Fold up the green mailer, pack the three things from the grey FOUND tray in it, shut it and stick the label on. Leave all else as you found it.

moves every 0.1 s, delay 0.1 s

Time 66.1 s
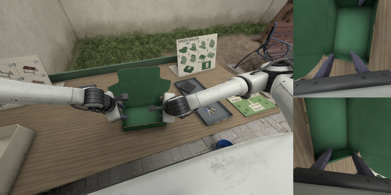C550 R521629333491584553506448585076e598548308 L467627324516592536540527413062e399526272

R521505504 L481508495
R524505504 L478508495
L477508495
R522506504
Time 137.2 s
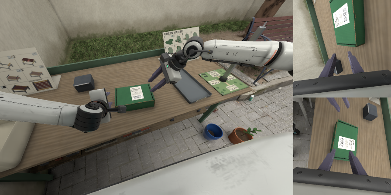C550 R506597349448584517480469593050e607534303 L449605334483562577513579440044e397526270

done
